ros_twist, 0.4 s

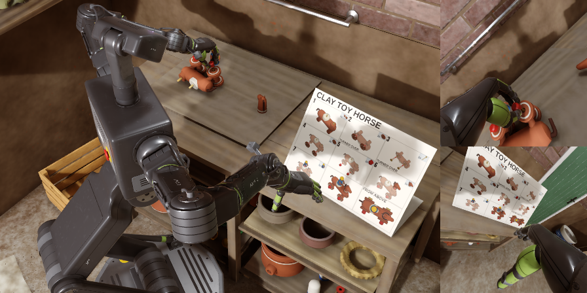R 353 -347 197, 0 0 -100, 100 0 0, 96, tips 15 -12 123, 21 106 124, 4 106 125, -13 107 122, -28 104 102. L 446 431 133, 26 9 -96, -92 -27 -27, 12, tips 16 -32 124, 24 -58 125, 6 -59 125, -10 -43 56, -22 -42 51. Base. Camera -204 -1163 1359, 28 66 -70, 91 -41 -3

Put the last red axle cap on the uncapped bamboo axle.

right_twist: {linear: {x: 0.000, y: 0.000, z: 0.000}, angular: {x: 0.00, y: 0.00, z: 0.00}}
right_gripper: {position: 0.096}
right_thumb: {thumb_x: 0.000, thumb_y: 0.000, thumb_z: 0.000}
right_index: {index_x: 0.000, index_y: 0.000, index_z: 0.000}
right_middle: {middle_x: 0.000, middle_y: 0.000, middle_z: 0.000}
right_ring: {ring_x: 0.000, ring_y: 0.000, ring_z: 0.000}
right_little: {little_x: 0.000, little_y: 0.000, little_z: 0.000}
left_twist: {linear: {x: 0.006, y: 0.000, z: -0.025}, angular: {x: 0.00, y: 0.00, z: 0.00}}
left_gripper: {position: 0.000}
left_thumb: {thumb_x: 0.000, thumb_y: 0.000, thumb_z: 0.000}
left_index: {index_x: 0.000, index_y: 0.000, index_z: 0.000}
left_middle: {middle_x: 0.000, middle_y: 0.000, middle_z: 0.000}
left_ring: {ring_x: 0.000, ring_y: 0.000, ring_z: 0.000}
left_little: {little_x: 0.000, little_y: 0.000, little_z: 0.000}
cmd_vel: {linear: {x: 0.000, y: 0.000}, angular: {z: 0.000}}
